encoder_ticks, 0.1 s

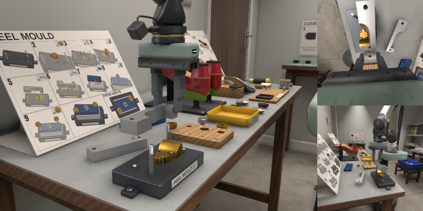R joints 35 29 -7 104 5 47 136, 423 -330 919, 0 0 -100, -1 -100 0, 36. Torso joints 498. Camera 919 -36 1060, -82 -52 -24, -54 84 -1
2445,2381,1963,3235,2103,2578,3594,36,498

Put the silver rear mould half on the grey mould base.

2446,2385,1965,3241,2107,2567,3592,25,498
